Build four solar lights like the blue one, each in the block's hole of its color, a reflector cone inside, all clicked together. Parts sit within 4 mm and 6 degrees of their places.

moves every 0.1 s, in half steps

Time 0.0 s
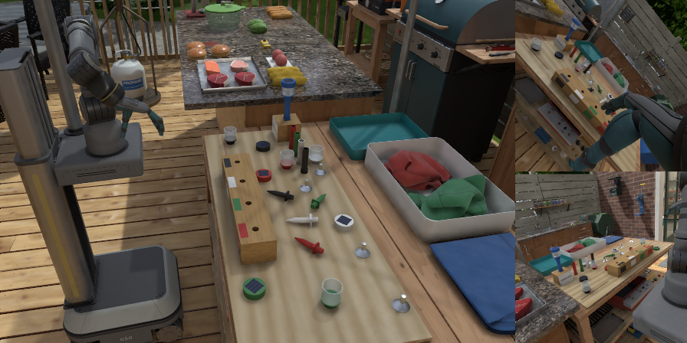C533 R421634501500600500597500523081t513490603i518589604m503590605e369585565

R502500500
Rm500499500
Ri498500500m500484499
Ri496500500m500463488
Ri496500500m501452468
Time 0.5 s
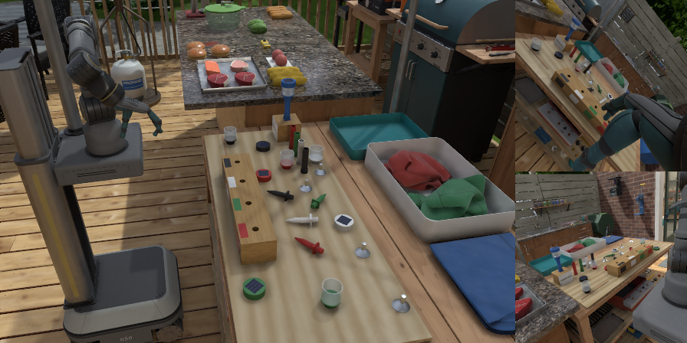C533 R421634501500600500597500523074t513490603i515589604m503564600e369585565

Ri497500500m502462463
Rm502482471
hold
Rm500498494
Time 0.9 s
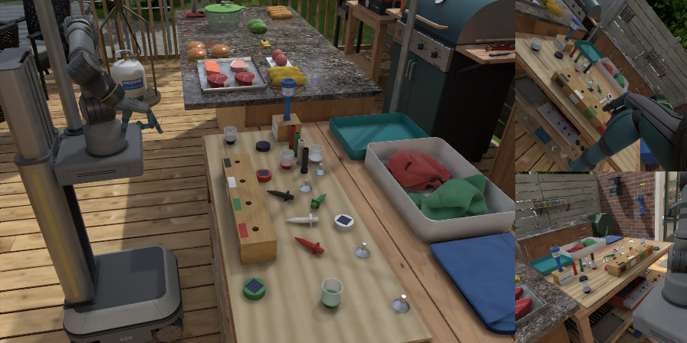C533 R421634501500600500597500523061t513490603i513589604m505537566e369585565

Rm500500496
B500498500
B501493500
R502500500 B502486499
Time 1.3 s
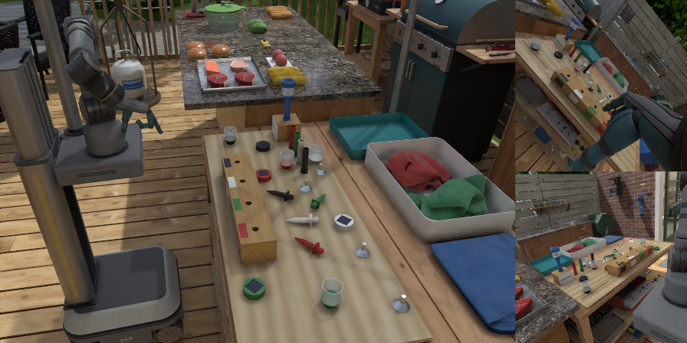C533 R421634500500600500597500523061t513489603i513589604m505537563e370585564

B504478499
B505471498
B506465498
B507459498
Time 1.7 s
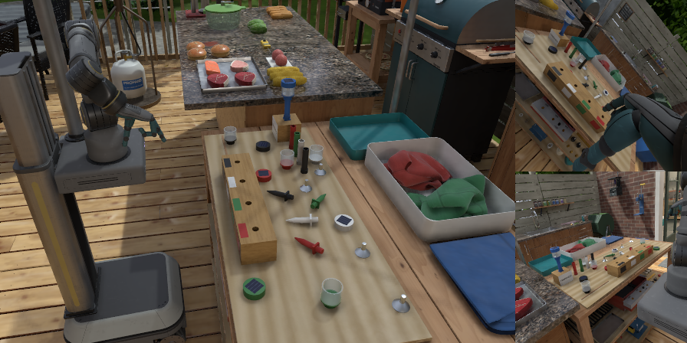C533 R426634487500600500597500523061t513489603i513589604m505537563e374585554

B508453498
B509447497
B509442497
B510438497
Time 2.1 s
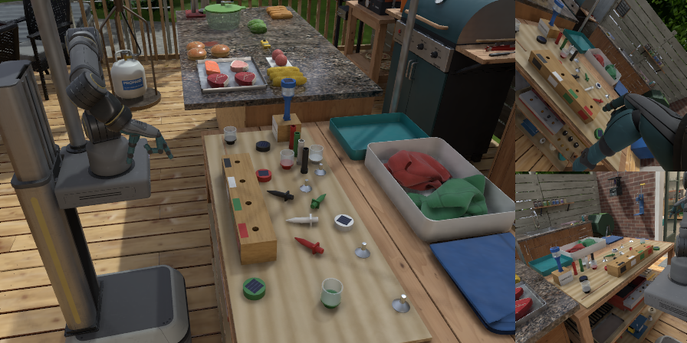C533 R434634465500600500598500522061t513489603i513589604m505537563e383585533

B511435497
B511432497
B511429496
B512427496
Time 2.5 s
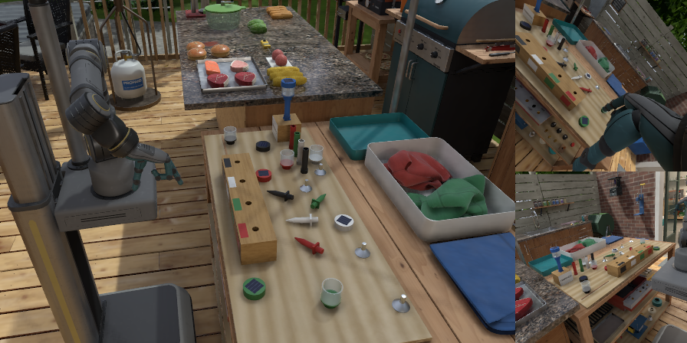C533 R443634441500600500598500521061t513489603i513589604m505537563e393585506

B512426496
B512427497
B512427497
B512429496
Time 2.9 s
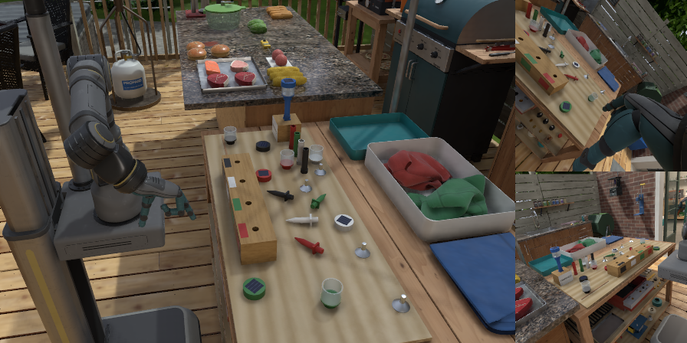C533 R454634410500600500598500520061t513489603i513589604m505537563e405585476

B512431496
B511433497
B510436497
B510441497
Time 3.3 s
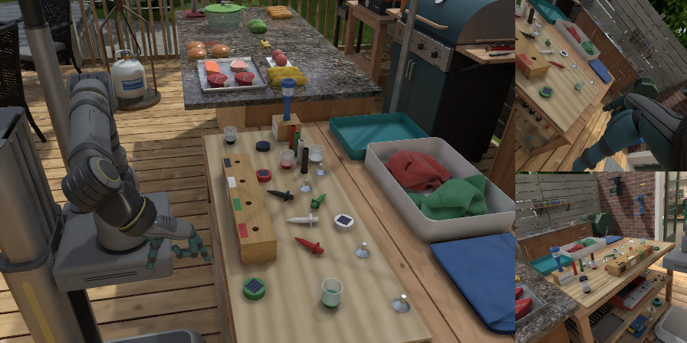C533 R464634382500600500598500519061t513489603i513589604m505537563e415585449

B509446497
B508451497
B507456498
B506462498
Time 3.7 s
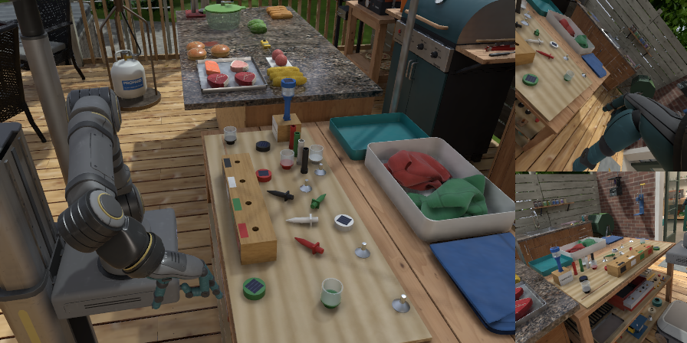C533 R471634360500600500598500518061t513489603i513589604m505537563e422585429

B505469499
B504476499
B503483499
B502490499
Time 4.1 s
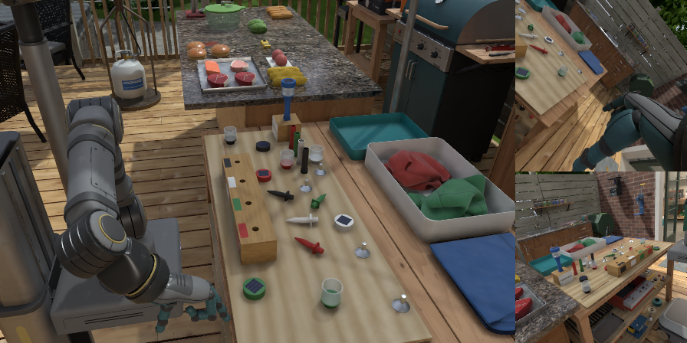C533 R474634350500600500598500518061t513489603i513589604m505537563e426585418

hold
hold
hold
hold
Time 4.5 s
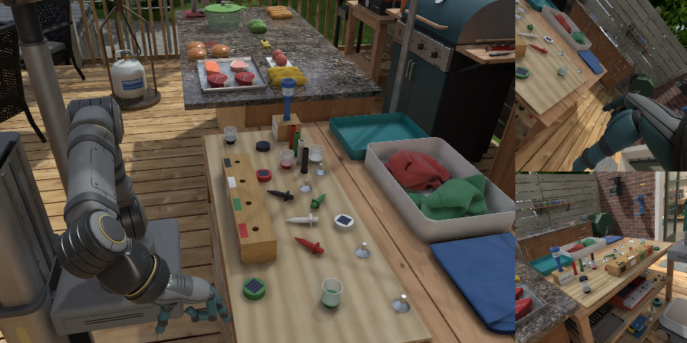C533 R474634350500600500598500518061t513489603i513589604m505537563e426585417

hold
R512496522500492500500t500504501i499496501
R523496549500482500500t500510501i499491501
R540498582500476500500t500511501i500488501
R550504603500474500500t500513500i500487500
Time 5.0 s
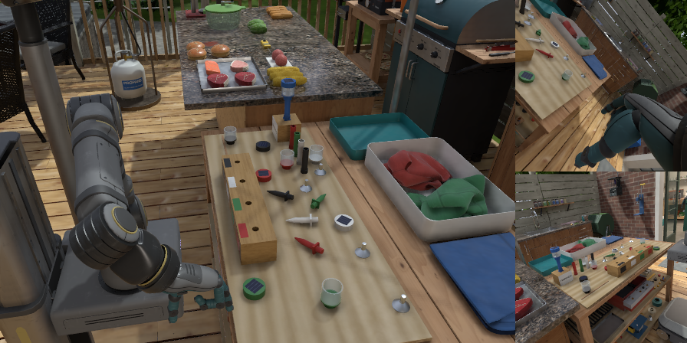C533 R477634357500600500597500526049t513498605i513580605m505537563e425584421

R554508616500474500500t500512500i500488500
R557512620502474502500t500512500i500487500
R557516620502474502500t500507500i500494500
R557518620502474502500t501524496i502477496m500500498
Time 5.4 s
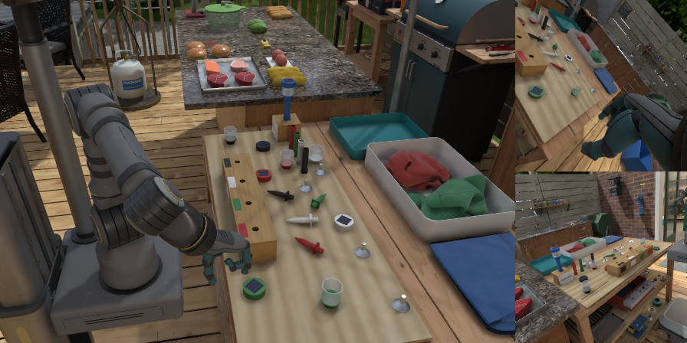C533 R487636378500600500591500541029t513511604i513566605m505537563e422584429

R555520620500474500500t500503500i500497500m500500499
R555522620500474500500t500501500
R556522618502476500500m500500501
R556524618502476500500
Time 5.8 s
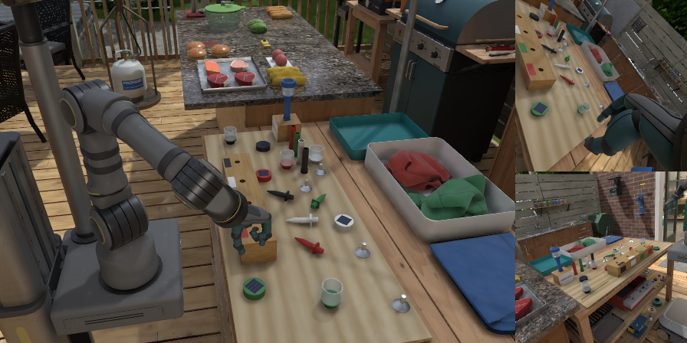C533 R496639397499600500585501553020t513517604i513561605m505537562e419584434

R556526616502476500500
R554528618502474500500
R556528616502474500500
R556530616500474500500
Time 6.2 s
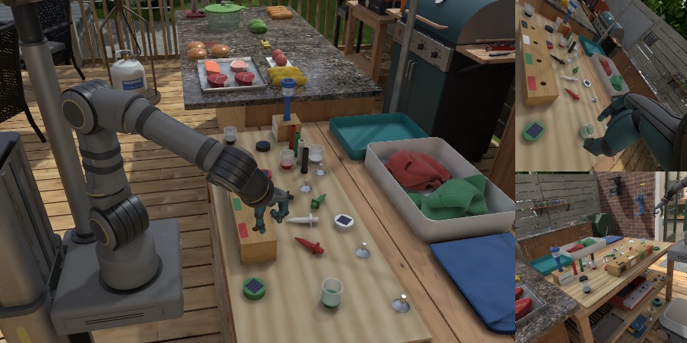C533 R507644421499600500574500567022t513515604i513563605m505537562e420584433

R556532616500474500500
R554534616502474500500
R554536616502476500500
R554538614502476498500
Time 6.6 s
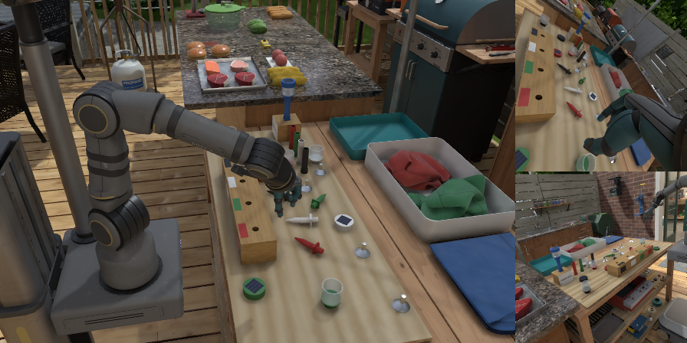C533 R515649439498600500564501577022t513515604i513563605m505537562e428584429

R556540614502476498500
R555544612502474500500
R553546612502474500500e595528476
R553550610500474500500e601538483
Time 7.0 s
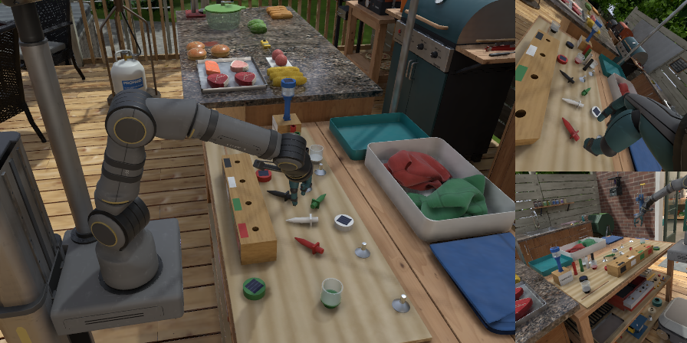C533 R525658462498600501549501587022t513515604i513563605m505537562e443587425

R553552608500476498500
R552558606502476498500
R552564602502476498500
R551572598502474500500
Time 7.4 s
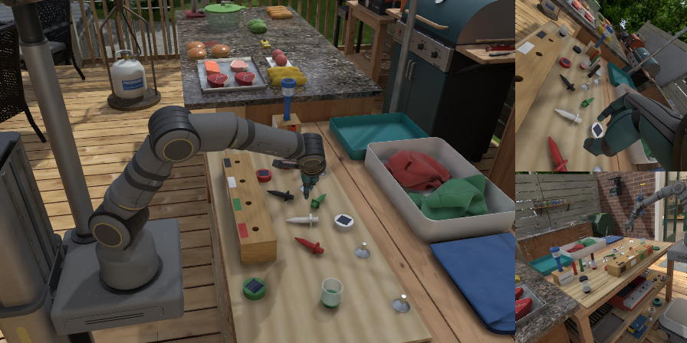C533 R533666480498600500537500593022t513515604i513563605m505537562e461596426

R548580593500474500500
R544590585500476500500
R535602571500476498500
R528610554500476498500
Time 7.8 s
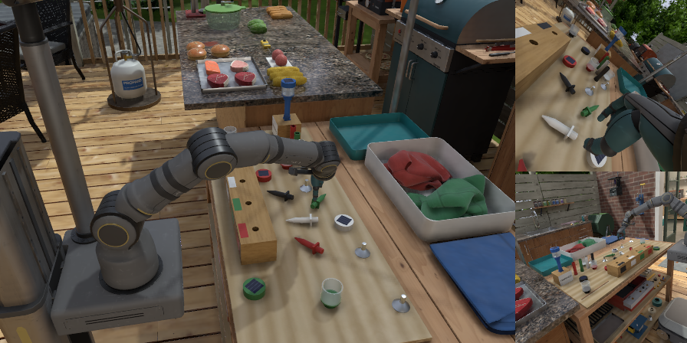C533 R542683498497600500520500598022t513515604i513563605m505537562e476612434

R518602531500480498500
R511586514500486498500
R505552503500492498500
hold
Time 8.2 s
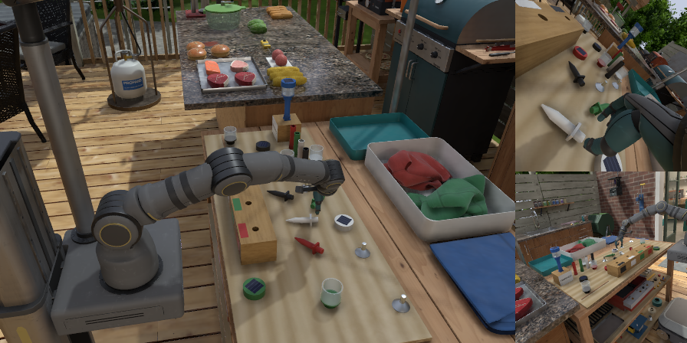C533 R544698503498600500510500599022t513515604i513563605m505537562e483625438

R502504498
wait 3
R500498498
hold
R499498496
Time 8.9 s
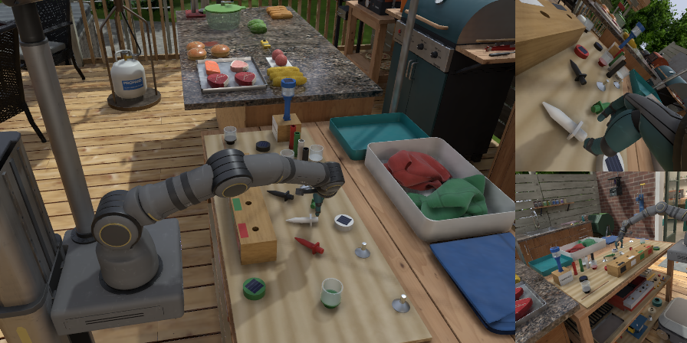C533 R544700503498600500509501600022t513515604i513563605m505537562e483625438

hold
R500498498
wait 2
R498526498502500502500t500505500i500495500
R495550497
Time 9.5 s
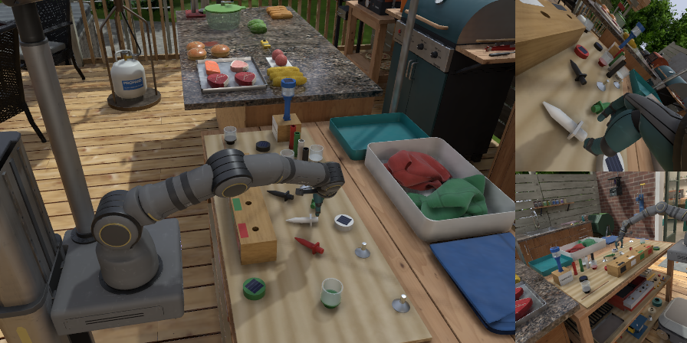C533 R544701502498600500509500600021t513516604i513562605m505537562e483626438

R495556497
R498542498t500504500i500495500
Rt500504500i500495500
Ri500495500
